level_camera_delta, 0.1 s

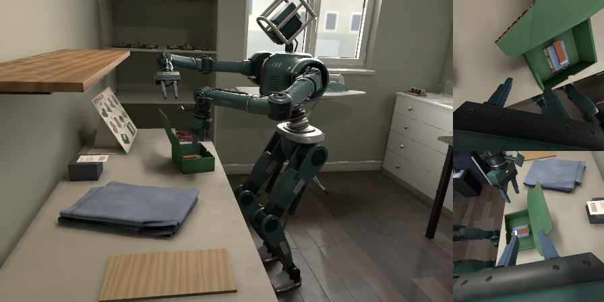R -246 297 1595, 24 74 -62, -93 0 -36, 40. L -98 444 1371, -9 97 21, 33 -17 93, 64. Base. Camera 600, 1 33 94, 100 -4 0

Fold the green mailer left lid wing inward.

R500500500 L487486468510529505494 B500500500
